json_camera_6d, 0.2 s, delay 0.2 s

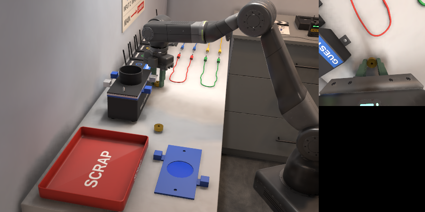R -7 -92 1442, -4 88 48, 79 32 -52, 29. Base. Camera 1483, 5 -87 -48
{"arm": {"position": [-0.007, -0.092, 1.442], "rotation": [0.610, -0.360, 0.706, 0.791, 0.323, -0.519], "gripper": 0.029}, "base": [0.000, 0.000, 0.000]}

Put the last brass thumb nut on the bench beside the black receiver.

{"arm": {"position": [-0.007, -0.092, 1.442], "rotation": [0.610, -0.355, 0.708, 0.791, 0.326, -0.517], "gripper": 0.042}, "base": [0.000, 0.000, 0.000]}
